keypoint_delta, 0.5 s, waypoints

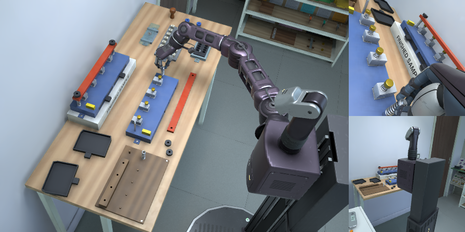R 49 1197 1143, -3 100 -5, -92 -5 -38, 6, tips 13 28 105, 20 46 106, 5 47 106, -9 36 47, -18 35 43. Base. Camera 1284, 7 80 59, 100 -8 0

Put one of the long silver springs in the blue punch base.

R500517500497500499505500502t500499500i500501500m500501500r500500500l500500500
